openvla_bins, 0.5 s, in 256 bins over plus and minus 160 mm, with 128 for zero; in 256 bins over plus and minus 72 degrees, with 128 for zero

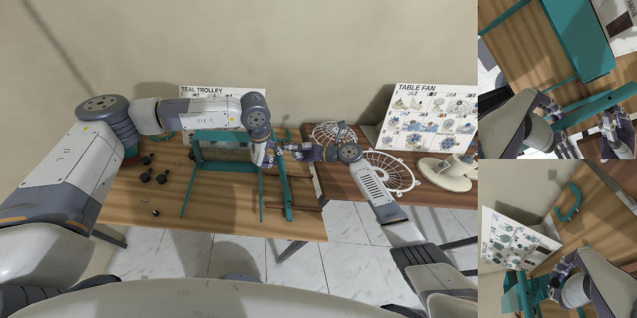R 189 -50 650, -100 -7 6, 7 -7 100, 14, tips 15 32 124, 23 61 125, 6 61 125, -10 43 56, -22 42 51. L 131 -4 552, 80 32 50, 58 -59 -56, 16, tips 15 -29 124, 24 -60 126, 6 -61 126, -10 -43 56, -22 -42 51. Base. Head 5 49. Camera 618, 0 -65 -76

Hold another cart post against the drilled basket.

128 128 128 128 128 128 1 128 128 128 128 128 128 128 128 128 128 128 128 128 128 128 109 148 150 131 132 133 4 128 128 128 128 128 128 128 128 128 128 128 128 128 128 128 128 128 128 128 128
